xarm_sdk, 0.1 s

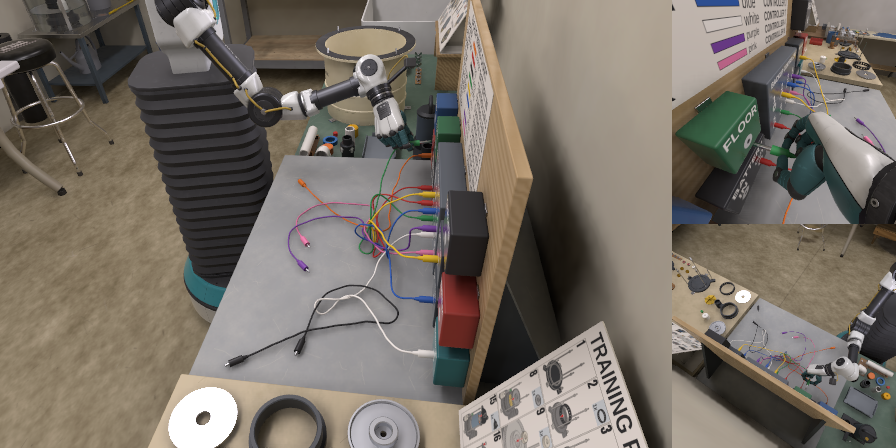R 571 -465 951, 52 -13 -85, -25 -97 0, 2, tips 18 34 106, 19 57 108, 7 45 61, -10 44 55, -22 43 50. Base. Camera 306 -1494 1583, 4 77 -64, 99 -10 -5
arm.set_servo_cartesian([571.1, -464.8, 951.2, 179.9, -32.3, -14.2])
arm.set_gripper_position(17)
arm.move_thumb(18.2, 34.1, 106.2)
arm.move_index(19.4, 56.8, 107.7)
arm.move_middle(6.8, 45.2, 61.5)
arm.move_ring(-10.3, 43.7, 54.8)
arm.move_little(-22.4, 42.8, 49.6)
base.move(0.0, 0.0, 0.0)

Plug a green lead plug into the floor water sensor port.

arm.set_servo_cartesian([571.3, -465.0, 951.0, 179.8, -31.5, -14.7])
arm.set_gripper_position(4)
arm.move_thumb(19.6, 43.4, 101.1)
arm.move_index(20.7, 47.5, 102.4)
arm.move_middle(6.8, 45.2, 62.6)
arm.move_ring(-10.6, 43.3, 55.2)
arm.move_little(-21.3, 41.7, 50.8)
base.move(0.2, 0.0, 0.0)
